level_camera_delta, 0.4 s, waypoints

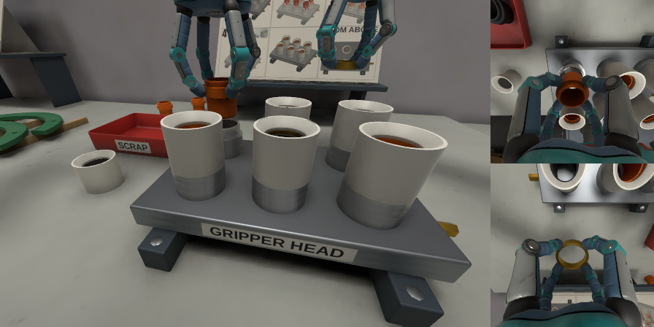R 157 17 348, -1 100 1, -55 -1 84, 43, tips 0 -28 122, 28 0 123, 0 28 123, -28 0 123. L -33 42 271, 1 100 0, 84 -1 54, 42, tips 0 28 122, 28 0 122, 0 -28 123, -28 0 122. Base. Head 10 31. Camera 200, 0 52 86, 100 0 0

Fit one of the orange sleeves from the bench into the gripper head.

R500500500500500499485t500515494i478496491m499477490r523496490 L500511500500499501485t500484493i479501491m499523490r523501490 B500500500 E501499
